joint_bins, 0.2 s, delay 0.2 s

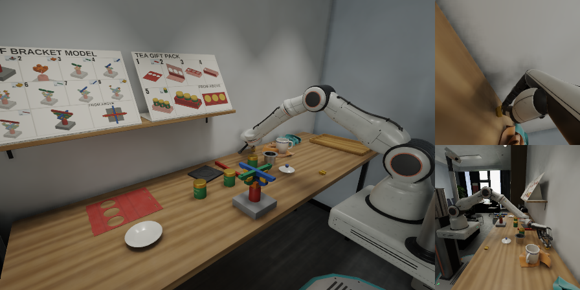R joints -5 57 74 -117 50 75, 894 -111 33, 20 -67 -71, 93 -10 35, 0, tips 20 59 176, 23 74 178, 9 64 89, -15 61 80, -31 59 72. Torso joints 478. Base. Camera -115 841 536, 79 -52 -34, -55 -83 -1

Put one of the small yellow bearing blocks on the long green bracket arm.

124 127 131 129 132 128 0 128 128 128 128 128 128 128 128 128 128 128 128 128 128 128 128 128 128 128
